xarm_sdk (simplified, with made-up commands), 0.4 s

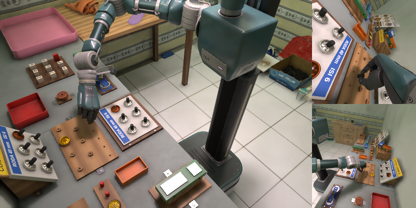R 571 -127 61, 35 1 -94, 15 99 7, 1, tips 15 34 124, 16 55 125, 7 44 67, -10 40 60, -21 39 54. Base. Camera 680 523 765, -37 -59 -71, -84 54 0
arm.set_servo_cartesian([571.3, -127.1, 61.1, 176.0, 20.4, 170.2])
arm.set_gripper_position(8)
arm.move_thumb(14.7, 33.8, 124.2)
arm.move_index(16.1, 55.5, 125.3)
arm.move_middle(6.6, 44.0, 67.5)
arm.move_ring(-9.6, 39.8, 59.6)
arm.move_little(-21.0, 39.4, 53.6)
base.move(0.0, 0.0, 0.0)

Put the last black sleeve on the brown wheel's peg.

arm.set_servo_cartesian([484.8, -151.5, 83.5, 175.8, 20.4, 172.1])
arm.set_gripper_position(0)
arm.move_thumb(16.8, 47.1, 119.5)
arm.move_index(18.1, 43.2, 120.5)
arm.move_middle(6.6, 44.0, 63.6)
arm.move_ring(-9.6, 40.8, 57.1)
arm.move_little(-21.0, 40.3, 51.9)
base.move(0.0, -0.1, 0.0)
